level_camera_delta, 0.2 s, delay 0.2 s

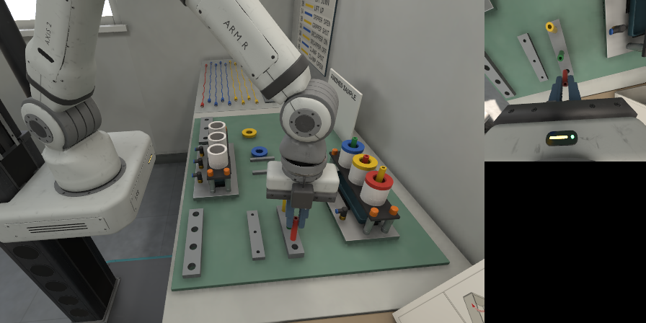R 88 383 328, 0 100 0, 99 0 -12, 11. Base. Camera 1302, -2 59 80, 100 3 0

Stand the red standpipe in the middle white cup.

R453454574500500500498 B500500500
